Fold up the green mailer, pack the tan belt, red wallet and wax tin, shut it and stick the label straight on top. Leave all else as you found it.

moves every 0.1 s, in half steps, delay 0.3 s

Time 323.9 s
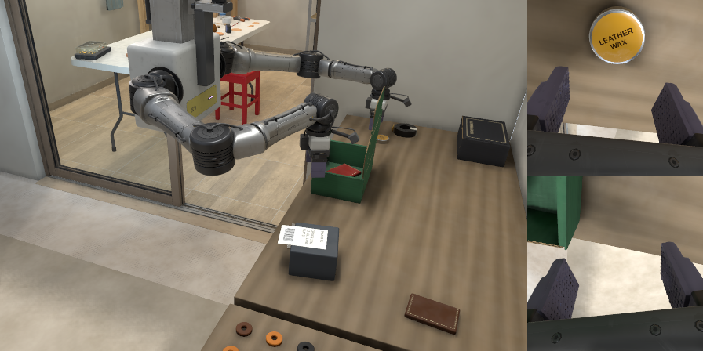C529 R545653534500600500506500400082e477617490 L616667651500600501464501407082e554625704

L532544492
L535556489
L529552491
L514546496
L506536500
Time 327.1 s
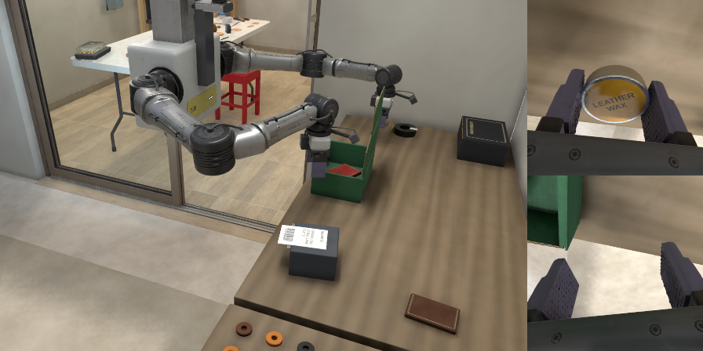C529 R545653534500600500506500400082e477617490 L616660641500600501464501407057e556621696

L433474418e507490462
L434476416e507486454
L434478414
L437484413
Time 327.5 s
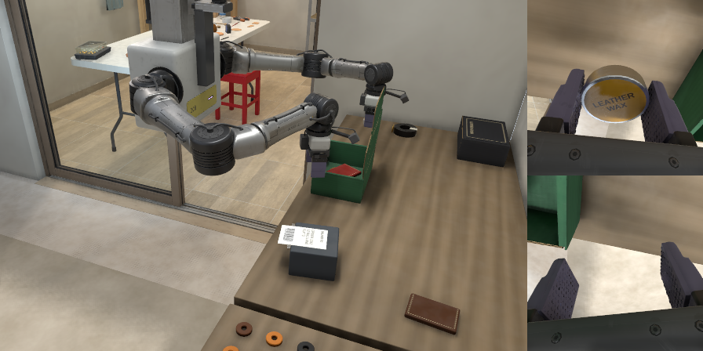C529 R545653534500600500506500400082e477617490 L602654624500600501465501406057e557621690

L438490409
L446498405
L451506401
L458514401499498502500e491498415
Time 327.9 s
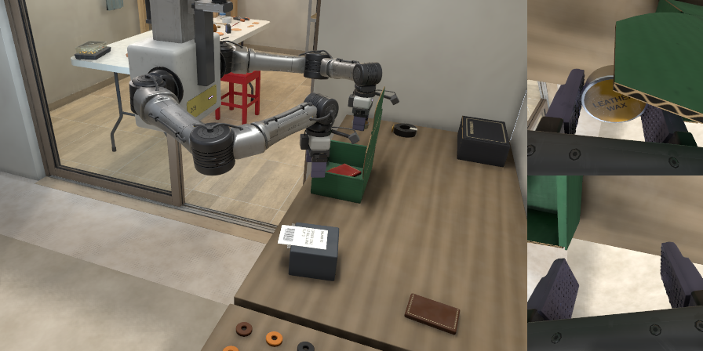C529 R545653534500600500506500400082e477617490 L589650606500600501465501406057e559619680

L461520404
L466520412
L473520425
L480514442
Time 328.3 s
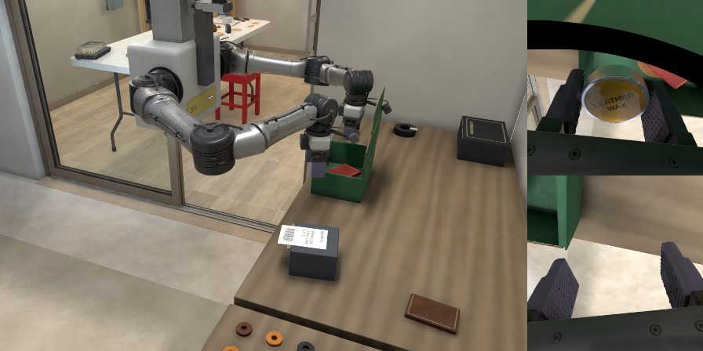C529 R545653534500600500506500400082e477617490 L578651585500600501465501406057e558619662

L484510459
L493504478
hold
hold
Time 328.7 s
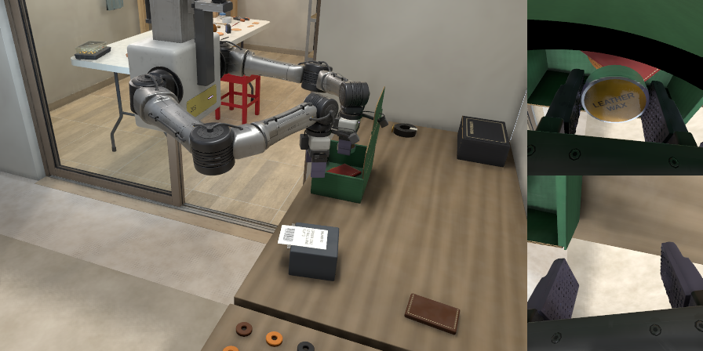C529 R545653534500600500506500400082e477617490 L572654569499600501466501406057e555620647

hold
L500526500
L500552500
L499566502
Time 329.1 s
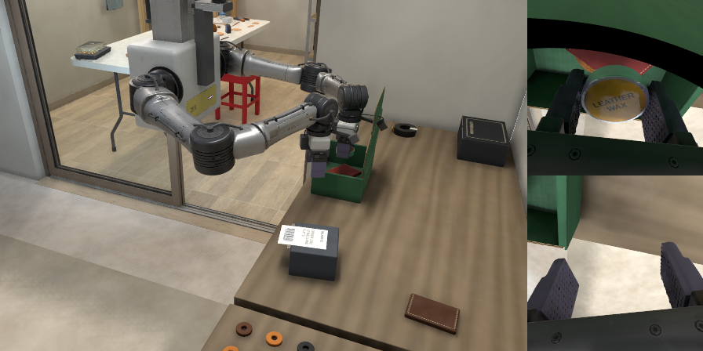C529 R545653534500600500506500400082e477617490 L571655566499600501466501406057e554621645

L499560502
L500550500
L501538498498500499512
L500522500
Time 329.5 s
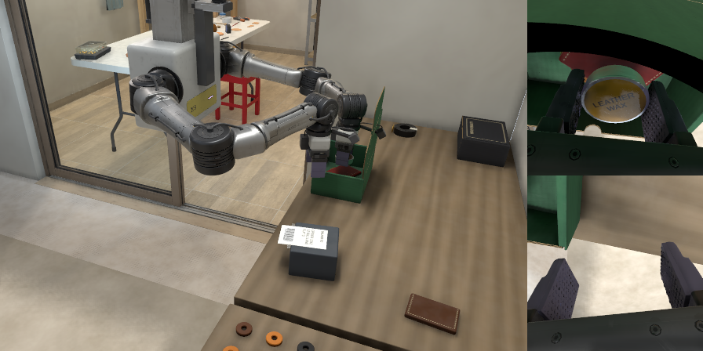C529 R545653534500600500506500400082e477617490 L571663566499600501466501406057e553625645

hold
hold
hold
hold
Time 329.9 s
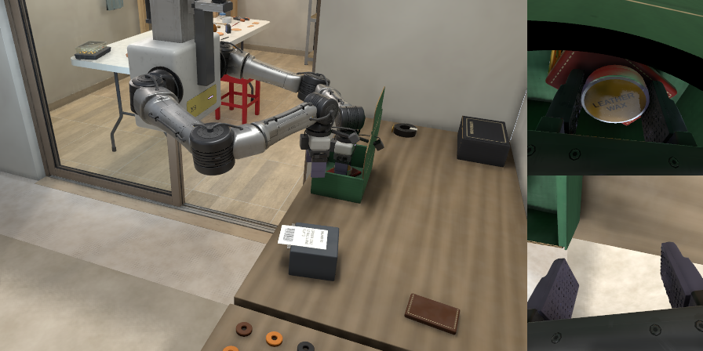C529 R545653534500600500506500400082e477617490 L571672566500600500466500406057e553630646

hold
hold
R511494491501498485460 L501456503500500500460e506472500
R521490482504498470460 L504416508499500497460e512450508
R525486475504498463460 L509410516494504487460
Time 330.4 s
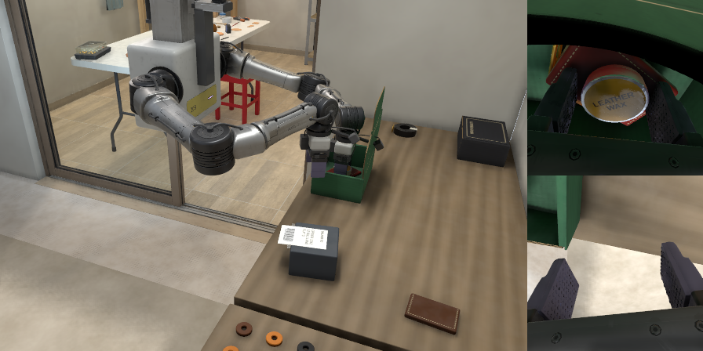C529 R545653534500600500506500400082e477617490 L571672567500600500466500406069e553630646

R525486477504496463500 L512436527486510478500
R526486479504496463500 L516456541481512475460
R525488481505496461460 L519468551480512472460
R526486479505498461460 L522476554480514472460
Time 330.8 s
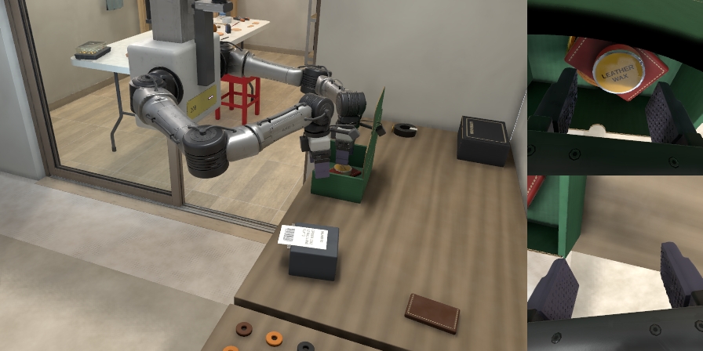C529 R548651531517598502507501400082e472618487 L572659568503600499465500406065e555623649

R525484477504498463460 L524482553480514472462
R525484477504496463460 L529484552480512472500
R525484477504496463460 L531484553480512472500
R525484477504498463500 L533482551480514472500e495504589
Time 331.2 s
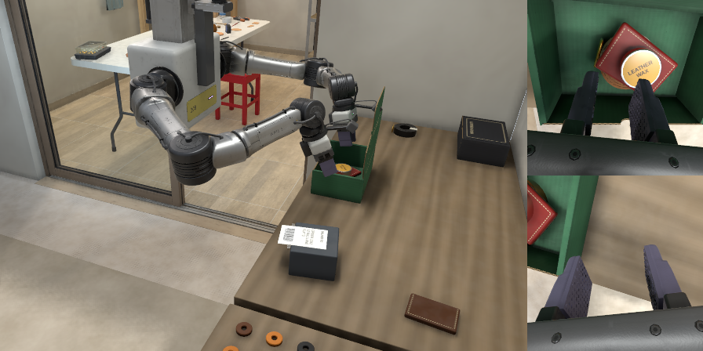C529 R554648527543590506510502401049e465620483 L576651578523596483455495411029e558621666

R524484479505498461500 L536482548478514471500e491504590
R524484479505498461500 L539482547478512471500
R522482478502496463500 L539484547480512472500
R523482476502496463500 L541482546481514470500
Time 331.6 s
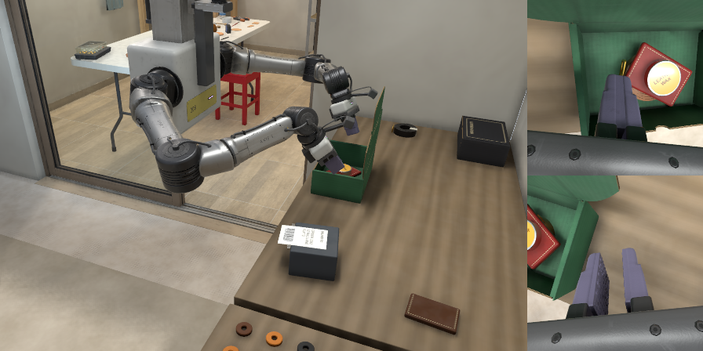C529 R559644522565575510513502401013e458624480 L582648589539586467446492416000e558623684

R522482478504498463500 L544480545480514472500
R522482478504498463500 L544480545480512472500
R520482479503498465500 L541482546480512472500
R511490487503498478500 L540480543478514471500
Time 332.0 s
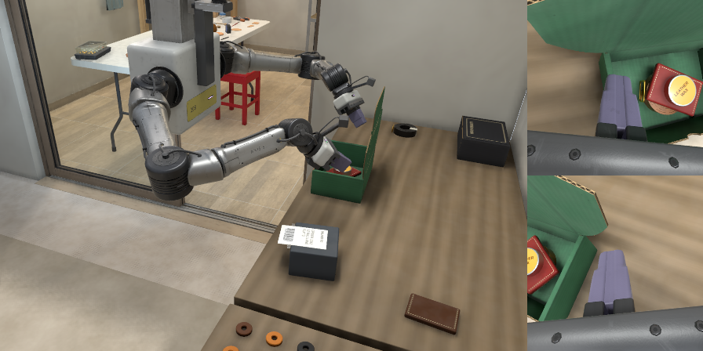C529 R564641517583554513516500401000e452628478 L590644599552570451436493423000e554625701

R504496495 L540480543480512472500
L535482539483510475500
L528486531486508480500
L516494516491506489500
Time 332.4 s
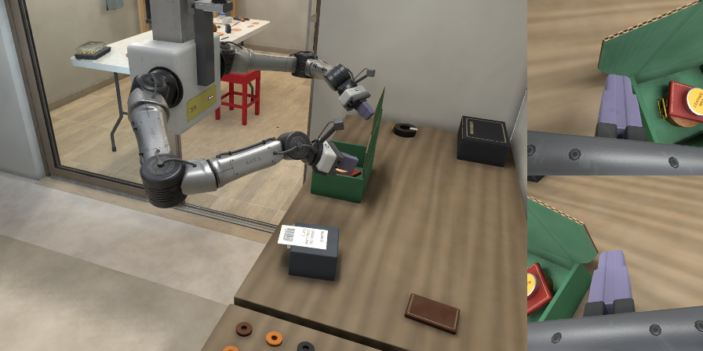C529 R568638513593534516517500401000e449633478 L599640608559550436428496431000e549628715

hold
hold
hold
hold
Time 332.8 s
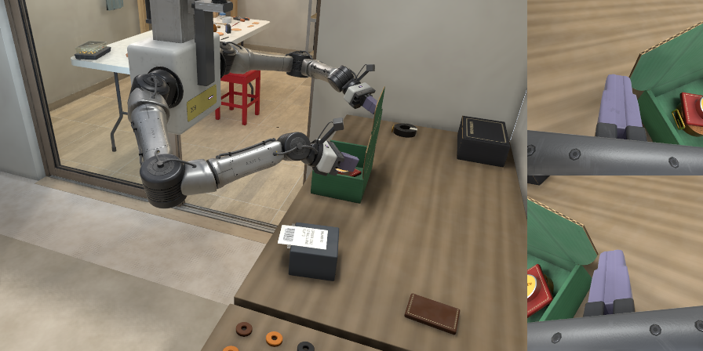C529 R568637513593534516517500402000e449633478 L605637615561535429424500435000e544630722

R518508508e517498506 L510506482e512496483
R537516515 L520514465
R550516515 L526518456
R543516517 L521516458
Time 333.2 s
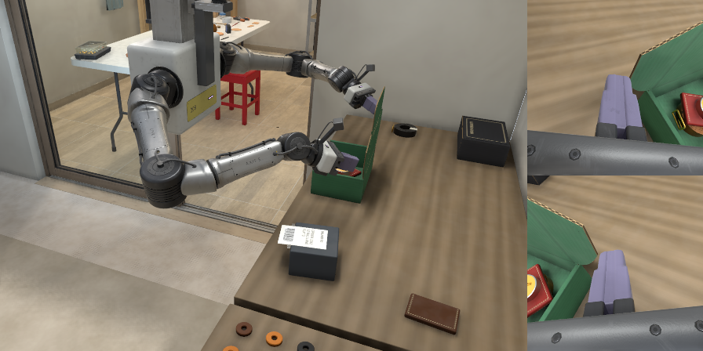C529 R568637513593534516517500401000e449633478 L605637615561534428424500435000e544630722

R513512523 L494512473
R483506530 L468504487
R469500528 L458502498
R469500528500500500513 L458502498500500500513
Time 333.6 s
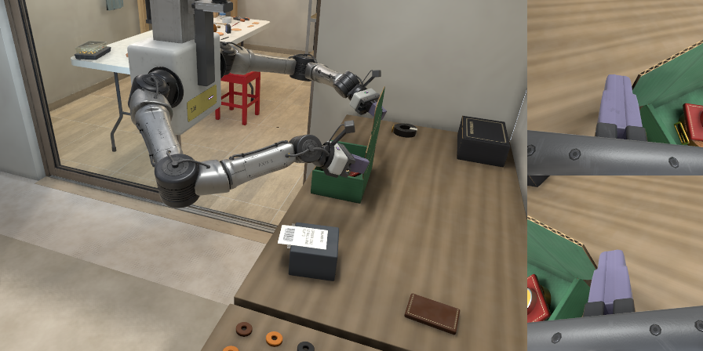C529 R577641516593534516517500402000e457635482 L609640607561534428424500436000e548631714

R476500526 L465502497
R480500523500496500526 L469500498499502502526
R484500522501492498500 L474500495499508502500
R487500521500486500539 L477500492500514500538
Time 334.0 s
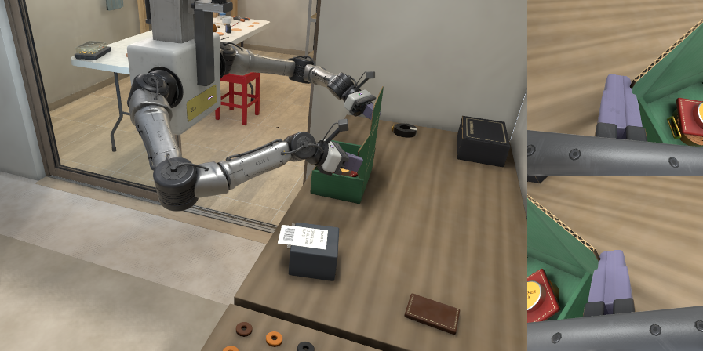C529 R572641521593534515516499401000e455637482 L603641606561535429424501435000e547634715

R495502521502476501500 L483502488500522500500
R504500520500468500540 L491502484500530500534
R513500517500466500500 L496502480500534500500
R518498517500468500536 L500500475500534500530
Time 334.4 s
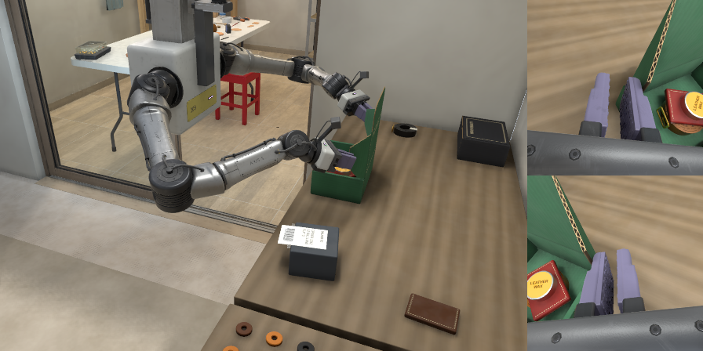C529 R568641525592534520521499402013e453637481 L597641605558535426421500438020e546634717

R520498515500470500500e525484506 L502500475500532500500
R520498515500472500500e529512514 L506500477502528501500e516458478
R521500518500470500518e533528520 L508498477502528501512
R525500521500468500500e542536527 L507500468500532500500
